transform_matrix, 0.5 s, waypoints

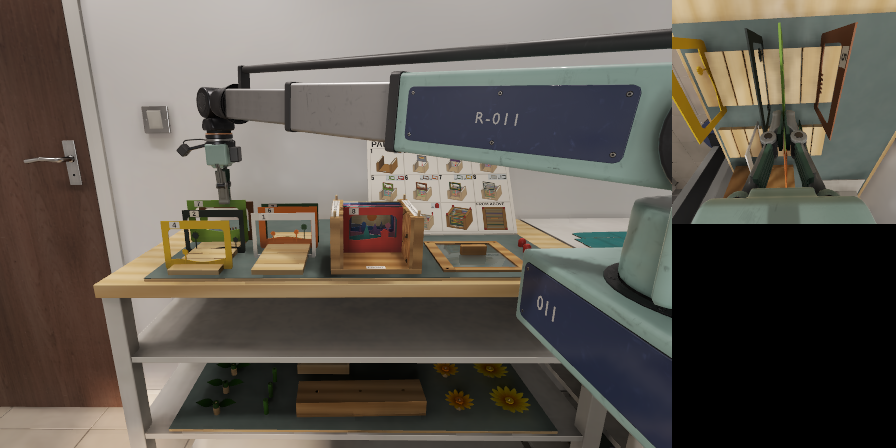R 641 -635 942, 0 0 -100, -3 -100 0, 1. Base. Camera 371 268 1108, -1 -97 -25, -100 1 -1
matrix: 0.999 -0.033 0.000 0.641 -0.033 -0.999 0.000 -0.635 0.000 0.000 -1.000 0.942; gripper: 0.001
base: 0.000 0.000 0.000

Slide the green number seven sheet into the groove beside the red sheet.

matrix: 0.999 -0.033 -0.002 0.611 -0.033 -0.999 -0.002 -0.625 -0.002 0.002 -1.000 1.062; gripper: 0.000
base: -0.001 0.000 0.000
